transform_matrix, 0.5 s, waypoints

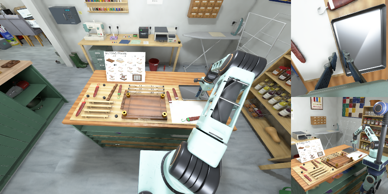R 567 -307 65, 0 0 -100, 100 1 0, 24. Base. Camera -3 138 717, 65 2 -76, 3 -100 0
matrix: -0.013 1.000 -0.001 0.567 1.000 0.013 -0.001 -0.307 -0.001 -0.001 -1.000 0.065; gripper: 0.024
base: 0.000 0.000 0.000

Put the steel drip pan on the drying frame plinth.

matrix: -0.021 1.000 -0.002 0.566 1.000 0.021 0.000 -0.311 0.000 -0.002 -1.000 0.034
